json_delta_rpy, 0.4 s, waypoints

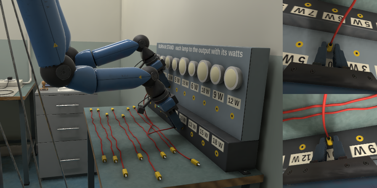R 582 -81 48, 56 2 -83, -3 100 0, 21. L 621 164 161, 56 -1 -83, 1 100 -1, 21. Base. Camera 186 -963 361, 27 94 -20, 96 -27 3

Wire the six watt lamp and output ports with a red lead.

{"right": {"position": {"x": -48.1, "y": 1.3, "z": 40.9}, "rotation": {"roll": 0.2, "pitch": -0.5, "yaw": -14.4}}, "left": {"position": {"x": -61.4, "y": -1.1, "z": 28.6}, "rotation": {"roll": 0.1, "pitch": -0.3, "yaw": 13.6}}, "base": {"forward": -0.7, "left": 0.0, "turn_left": 0.0}}
